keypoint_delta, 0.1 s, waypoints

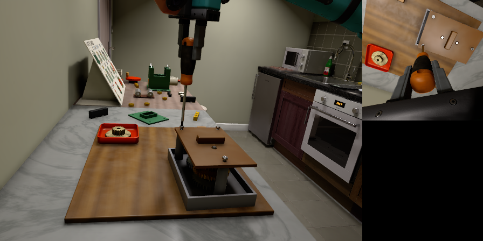R 23 40 604, 0 100 1, 71 1 -70, 33. Camera 334, 3 32 95, 100 -9 0

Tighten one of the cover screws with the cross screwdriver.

R498503502548500503457499492
